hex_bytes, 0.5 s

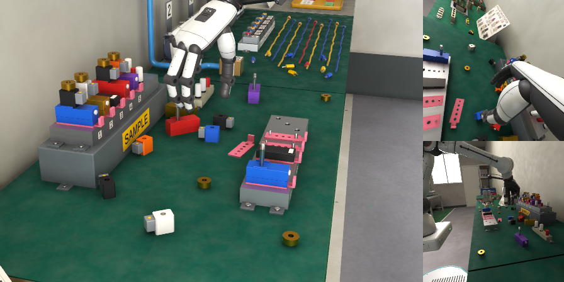R -6 397 1100, 1 100 -1, -75 0 -66, 86, tips 21 13 176, 34 120 179, 9 120 178, -14 57 93, -30 56 85. Base. Camera 517, 1 41 91, 100 -2 0

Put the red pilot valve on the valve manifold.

3C071B8A67FD7F4A755E5800800800800800800800800800800800800800800800800800800
